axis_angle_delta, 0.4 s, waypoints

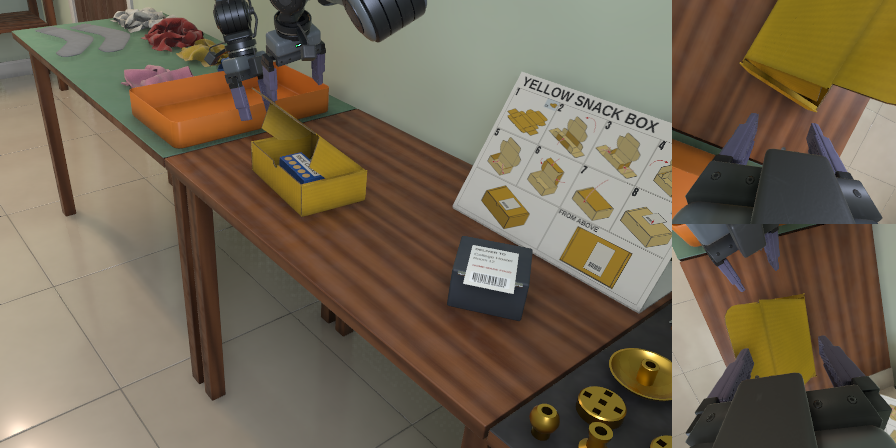R 248 23 222, 17 26 -95, 98 0 18, 94. L 231 167 118, 11 -33 -94, -92 -38 2, 71. Base. Camera -334 -1101 666, 45 73 -52, 86 -51 4

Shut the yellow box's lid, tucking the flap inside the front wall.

right position: 0.0 0.0 0.0
left position: 2.5 -2.6 -2.0; rotation: 0.03 -0.05 -1.00 21.1; gripper: 8.3
base: 0.0 0.0 0.0
